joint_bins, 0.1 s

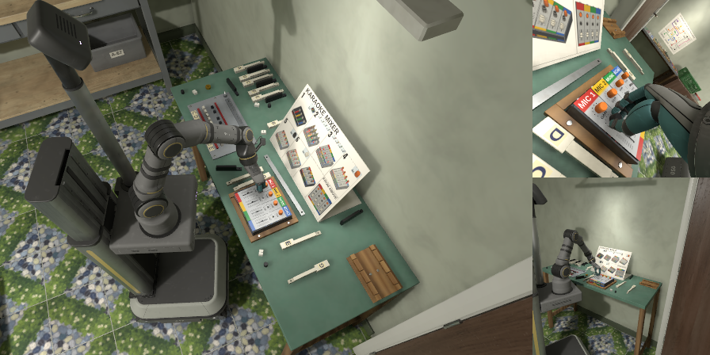R joints -25 19 9 115 -44 64 127, 417 109 65, 0 0 -100, 39 -92 0, 7, tips 13 29 105, 21 48 105, 6 50 105. Torso joints 502. Base. Camera 401 -559 1247, 3 51 -86, 100 -5 1

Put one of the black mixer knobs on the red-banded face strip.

128 128 128 128 128 128 128 23 127 127 128 128 130 128 128 130 128 128 128 128 128
